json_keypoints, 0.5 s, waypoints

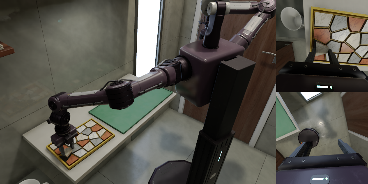R 355 -364 313, 0 0 -100, 0 -100 0, 110. L 217 701 51, 0 -1 -100, 28 -96 1, 43. Base. Camera -572 862 908, 67 -48 -56, -56 -82 3
{"right": {"points": [355.1, -363.9, 433.2, 354.9, -298.8, 313.3, 354.9, -428.8, 313.2]}, "left": {"points": [217.0, 701.6, 171.0, 225.9, 670.5, 51.2, 208.3, 730.6, 50.7]}, "base": [0.0, 0.0, 0.000]}

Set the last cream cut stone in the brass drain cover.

{"right": {"points": [354.6, -364.4, 433.4, 354.6, -299.2, 313.4, 354.5, -429.2, 313.3]}, "left": {"points": [211.8, 714.5, 168.7, 218.9, 687.9, 48.8, 204.8, 740.1, 48.6]}}
